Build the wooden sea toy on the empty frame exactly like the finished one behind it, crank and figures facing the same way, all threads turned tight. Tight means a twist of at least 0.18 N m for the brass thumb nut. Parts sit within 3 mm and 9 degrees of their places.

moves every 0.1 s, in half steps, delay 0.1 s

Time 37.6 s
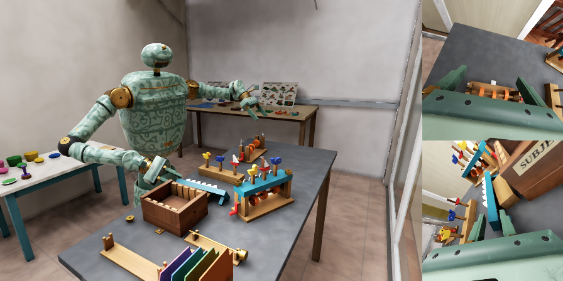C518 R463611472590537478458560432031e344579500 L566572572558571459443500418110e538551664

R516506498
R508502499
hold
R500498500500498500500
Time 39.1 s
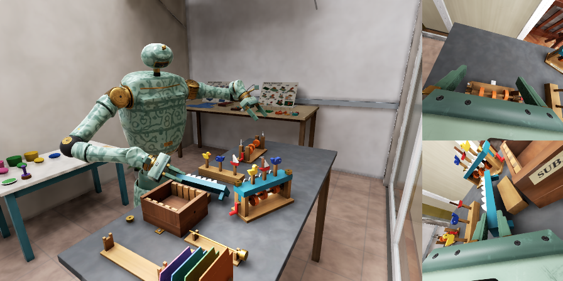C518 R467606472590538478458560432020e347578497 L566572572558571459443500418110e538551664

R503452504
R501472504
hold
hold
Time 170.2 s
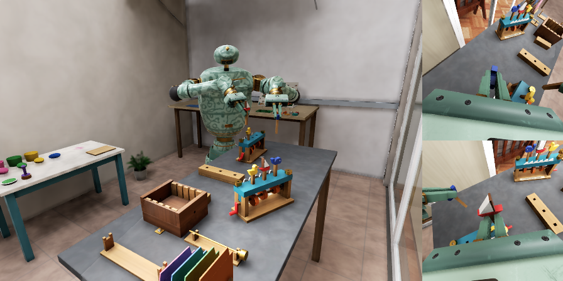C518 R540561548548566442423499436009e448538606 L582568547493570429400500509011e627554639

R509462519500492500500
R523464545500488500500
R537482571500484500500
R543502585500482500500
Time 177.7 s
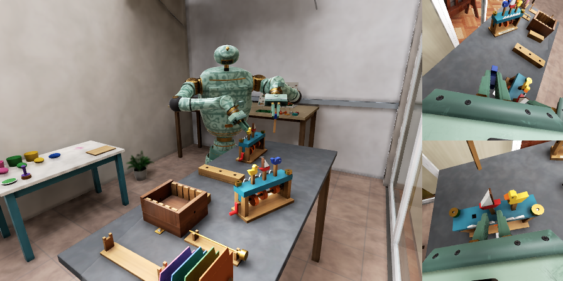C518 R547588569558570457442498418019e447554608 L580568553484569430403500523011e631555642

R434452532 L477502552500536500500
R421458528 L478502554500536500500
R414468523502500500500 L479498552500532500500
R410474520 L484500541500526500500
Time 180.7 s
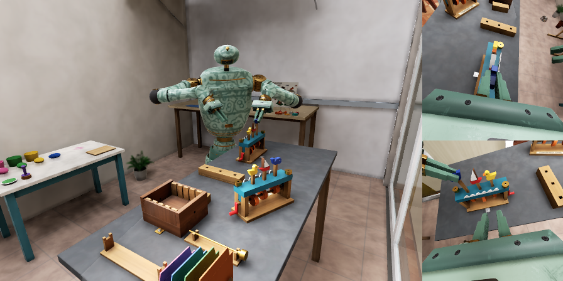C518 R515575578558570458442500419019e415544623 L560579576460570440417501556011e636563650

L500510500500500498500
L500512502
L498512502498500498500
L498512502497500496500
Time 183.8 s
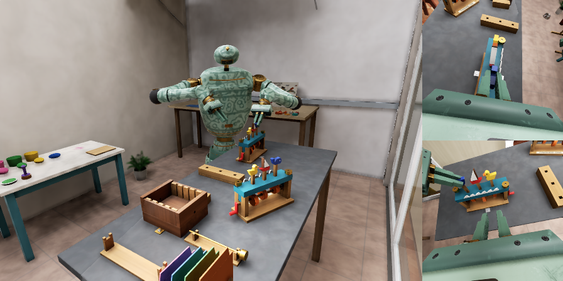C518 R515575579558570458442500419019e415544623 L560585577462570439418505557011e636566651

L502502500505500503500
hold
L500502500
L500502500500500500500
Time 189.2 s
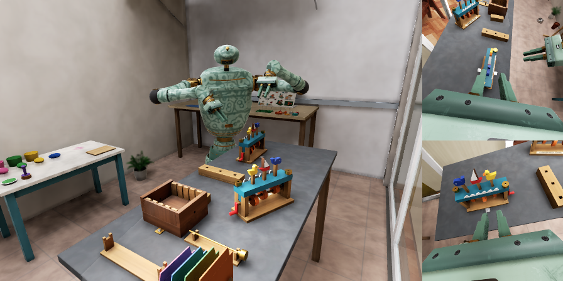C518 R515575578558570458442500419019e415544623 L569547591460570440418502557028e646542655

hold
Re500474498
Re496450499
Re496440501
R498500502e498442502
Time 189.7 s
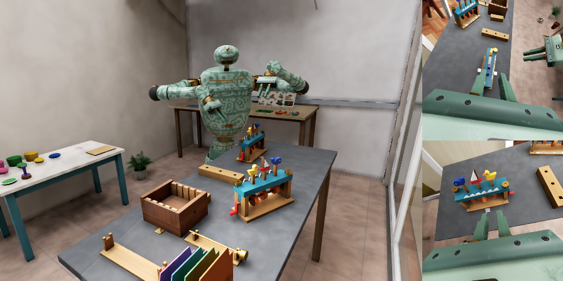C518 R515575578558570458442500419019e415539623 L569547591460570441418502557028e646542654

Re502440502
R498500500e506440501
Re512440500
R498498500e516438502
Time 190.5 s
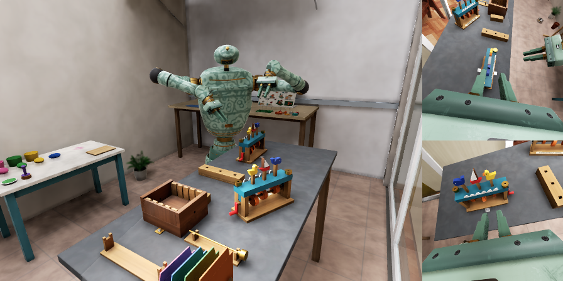C518 R515575578559569458442500419019e419513624 L569547591460570440418502557028e646542655

R504522475500500500500
R508542456
R511556440500500498500
R514562431498500498500
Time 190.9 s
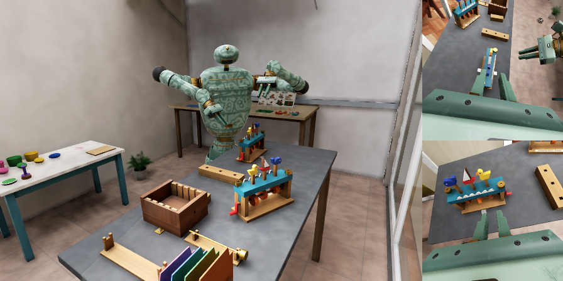C518 R516581572559569458442500419019e424511621 L569547591460570440418502557028e646542655

R513564427
R513564427498500498500
R513564427
R510560434498500498500
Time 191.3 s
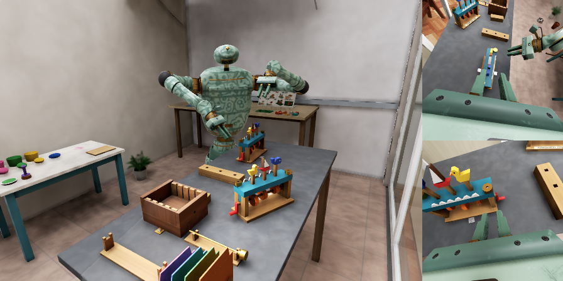C518 R519595556559568458442500419019e433518613 L569547591461570440418502557028e646542655

R508550442498500498500
R506542448498500498500e578502478
R507532452e556518484
R507532463e532534487
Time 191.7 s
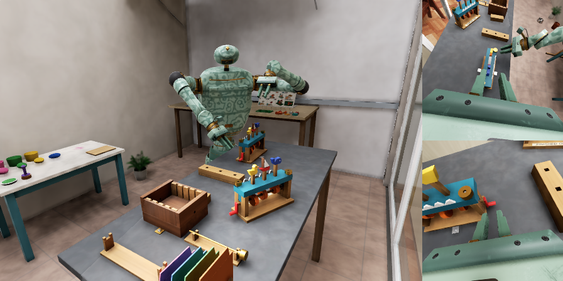C518 R521605545561567457442500418019e450519608 L569547591461570440418502557028e646542655

R505520477
R501508492
hold
hold
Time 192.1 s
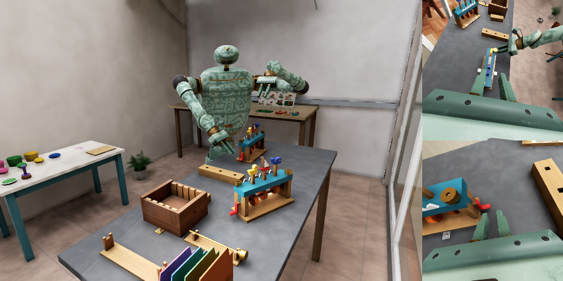C518 R522609540560567457442500418019e455524606 L569547591460570440418502557028e646542655

R511510494500500498500
R525524488
R532530485500500498500
R530526485498500498500
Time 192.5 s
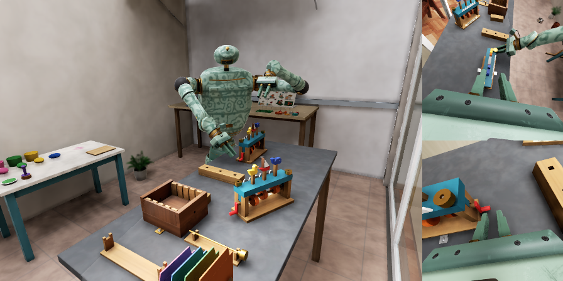C518 R524611539561567457442501419019e457527605 L569547591460570440418502557028e646542655

R523518489498500498500
R517508491
R513500492
R509498495
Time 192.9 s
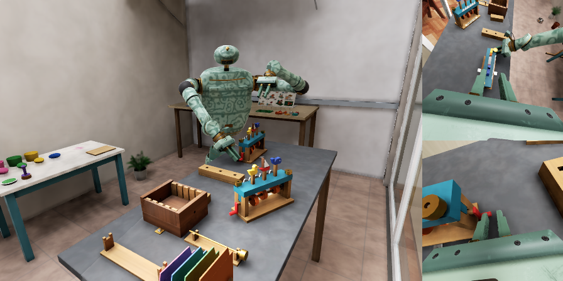C518 R529615536562566457442501418019e463532604 L569547591460570440418502557028e646542655

R506498497
hold
hold
R498500500
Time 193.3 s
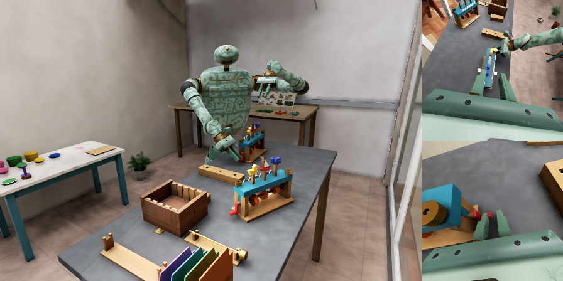C518 R530615535562566457442501418019e465532604 L569547591460570440418502557028e646542655

hold
R500498500
R502498498
hold
R498498502
R486486512
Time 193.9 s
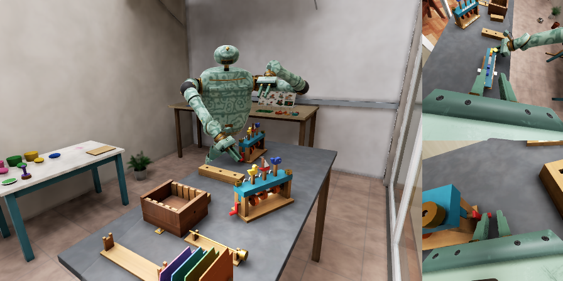C518 R531615535562566457442501418019e465533604 L569547591460570440418502557028e646542655

R473474520
R464462530
R461456534
R462444542502500500500
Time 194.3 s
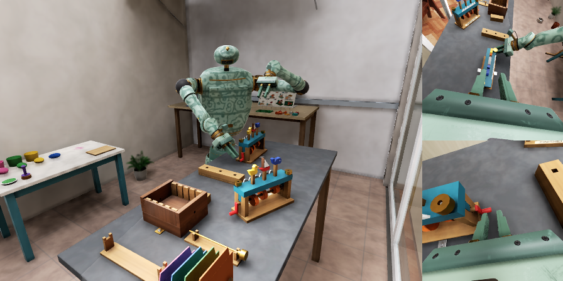C518 R526611538561566456442500419019e457528605 L569547591460570441418502557028e646542655

R463438550502500502500
R470446545
R479460534
R483470525502500502500
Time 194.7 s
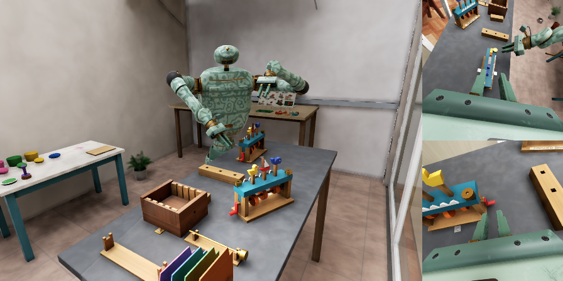C518 R519601546561566457442500419019e445518609 L569547591460570441418502557028e646542655

R485470524
R484466527
R480460531
R477456536502500502500
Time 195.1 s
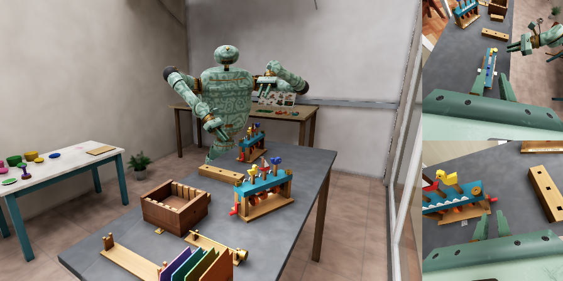C518 R515593553561567457442501419019e440511613 L569547591460570441418502557028e646542655

R477454538e458474531 Le498504498
R481458533e456486529
R482468531e459494526
R492468517500498502500e477486520
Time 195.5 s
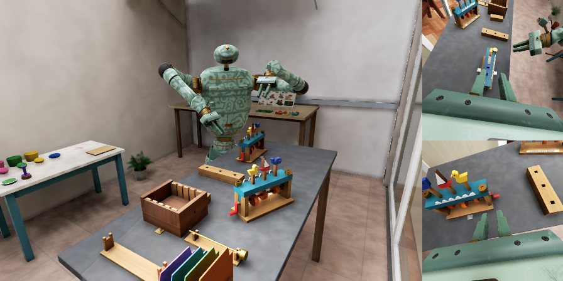C518 R511586560560568458441501419019e432507618 L569548591460570441418502557028e646543655

hold
hold
hold
hold
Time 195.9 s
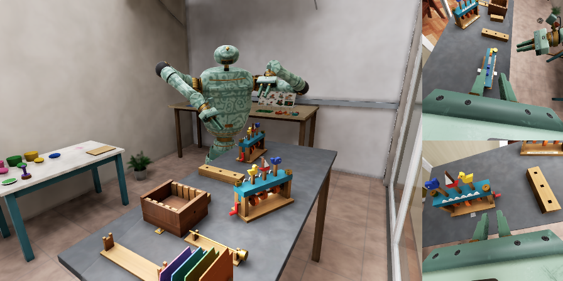C518 R510582562560569458442501419019e429505621 L569547591460570440418502557028e646542654

L492518489
L484540472
L473562454
L468572446500498500500
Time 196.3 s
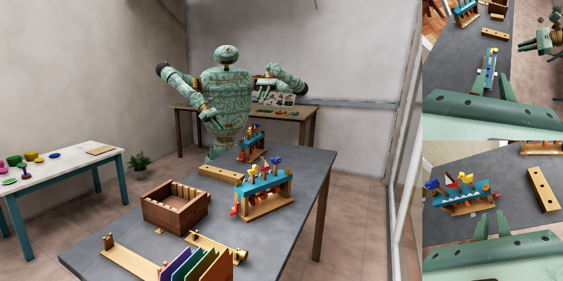C518 R510582562560569458442501419019e429505621 L568551588460570441418502557028e644545653

L465578443
L465578443
L468572446
L473564454498498502500
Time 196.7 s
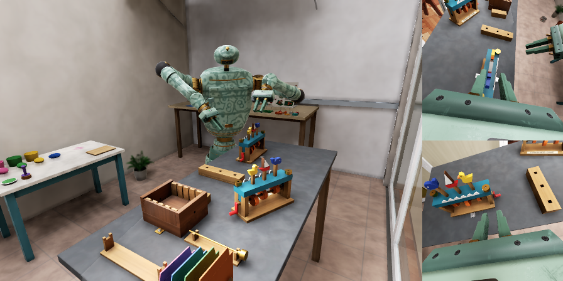C518 R510582562560569458442501419019e429505621 L561567576461570441418502557028e636555647

L478548463
L482534472
L485524478
L487522482
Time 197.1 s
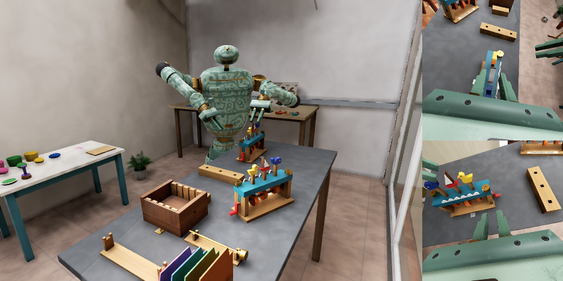C518 R510582562560569458442501419019e429505621 L556578568461570440417501556028e630562644

L494512489
L498504498
hold
hold
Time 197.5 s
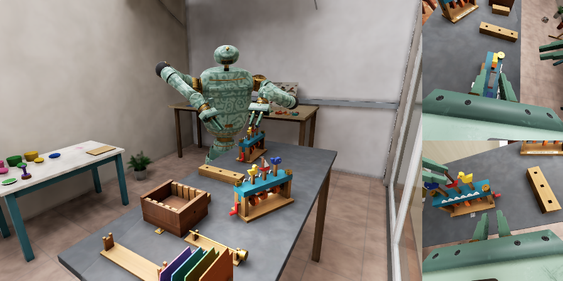C518 R510582562560569458442501419019e429505621 L554581565461570440417501556028e627564643

L495498505
L489498508
L487498508
L489498508
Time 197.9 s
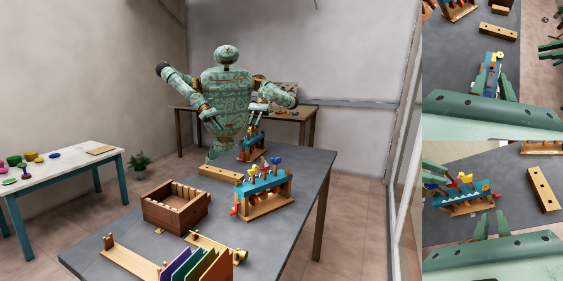C518 R510582562560569458442501419019e429505621 L553581566461570440417501556028e627564643

L491500507
L493500507
hold
hold
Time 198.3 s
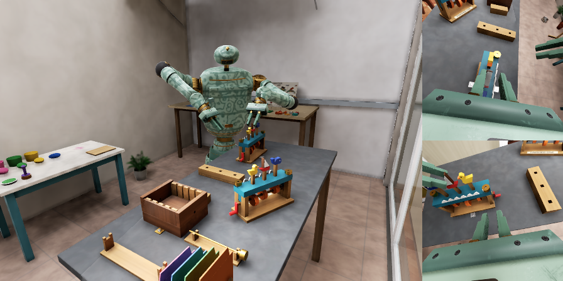C518 R510582562560569458442501419019e429505621 L551581567461570440417502556028e627564643

hold
L508496497
L513492494
L517474504
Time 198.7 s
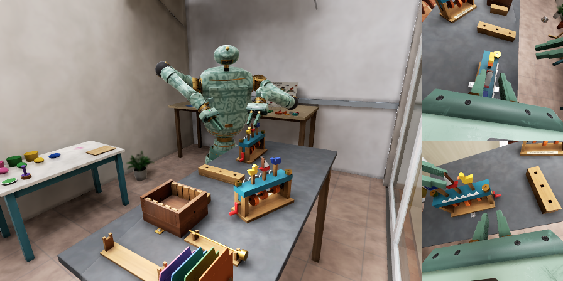C518 R510582562560569458442501419019e429505621 L552581567461570440417502556028e627564643

L514454514
L516436524
L516430528
L521422533
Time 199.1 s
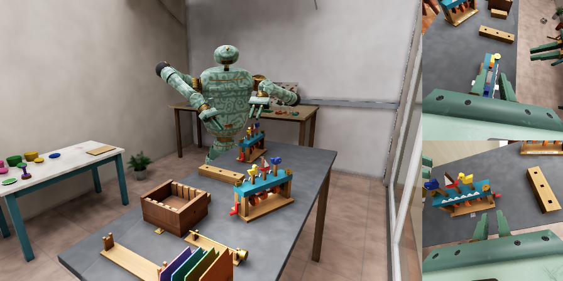C518 R510582562560569458442501418019e429505621 L556571570461570440417502556028e630559643

L524418539
L527412545
L529412546
L524426539
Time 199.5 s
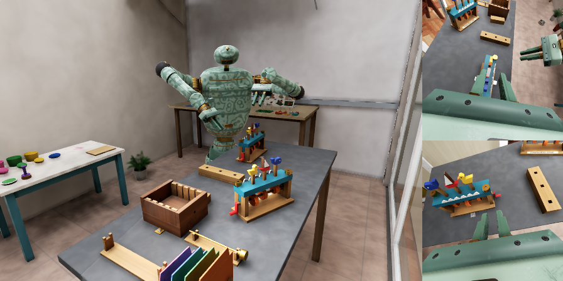C518 R510582562560569458442501418019e429505621 L561554578461569440417501556028e636548645

L517446530502502498500
L508472515
hold
hold
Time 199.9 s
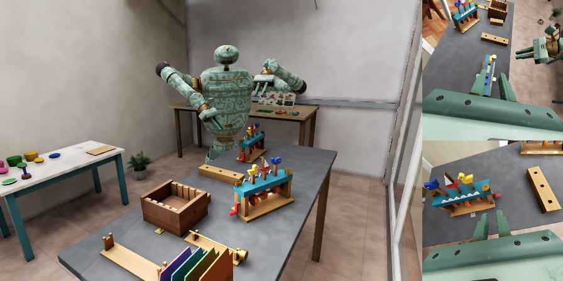C518 R510582562560569458442501419019e429505621 L564544583461570440417502556028e640540647

hold
hold
hold
hold
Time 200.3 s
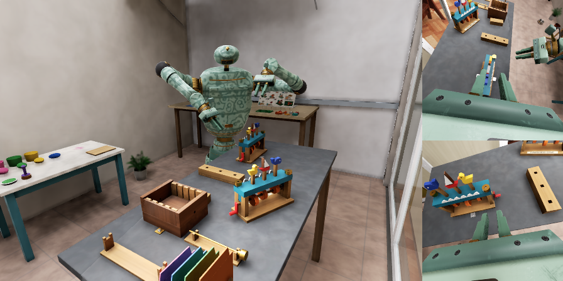C518 R510582562560569458442501419019e429505621 L564544583461570440417502556028e639540647

hold
hold
L500498502
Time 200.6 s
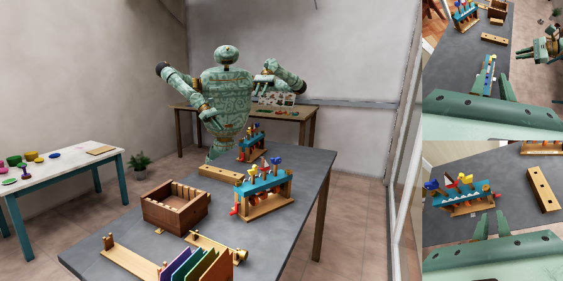C518 R510582562560569458442501419019e429505621 L564544583461570440417502556028e639540647

done
